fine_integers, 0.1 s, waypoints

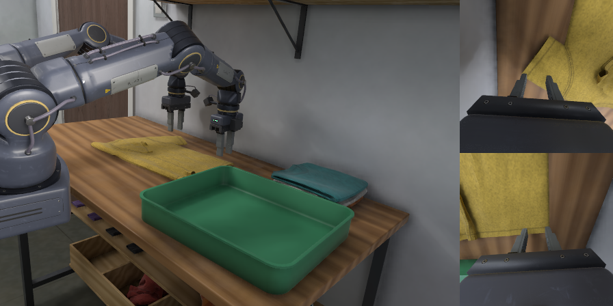R 658 -92 49, 0 0 -100, 98 20 0, 36. L 683 228 49, 0 0 -100, -98 -20 0, 40. Base. Camera -84 -913 392, 65 70 -30, 75 -66 8
65779,-9249,4879,-19923,-24275,-78,3597,68347,22766,4891,-24288,19889,15,3964,0,0,0

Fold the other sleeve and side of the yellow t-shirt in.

66459,-8673,3615,-19958,-24269,-98,3597,69049,23367,3572,-24226,19940,21,3964,13,-8,0
